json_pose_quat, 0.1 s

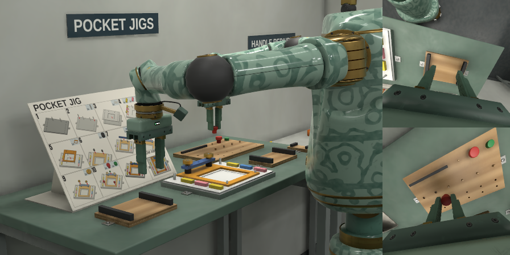R 522 -396 101, 0 -1 -100, -55 -83 1, 23. L 487 264 127, 0 0 -100, 35 94 0, 50. Base. Camera -39 1518 479, 31 -93 -19, -95 -32 -2
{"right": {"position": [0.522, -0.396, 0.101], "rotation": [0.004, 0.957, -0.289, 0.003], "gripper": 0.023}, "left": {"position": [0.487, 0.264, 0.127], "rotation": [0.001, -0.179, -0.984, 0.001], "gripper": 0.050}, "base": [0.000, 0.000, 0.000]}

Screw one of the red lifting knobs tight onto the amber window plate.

{"right": {"position": [0.502, -0.344, 0.100], "rotation": [0.000, 0.988, -0.157, 0.000], "gripper": 0.000}, "left": {"position": [0.487, 0.264, 0.126]}}
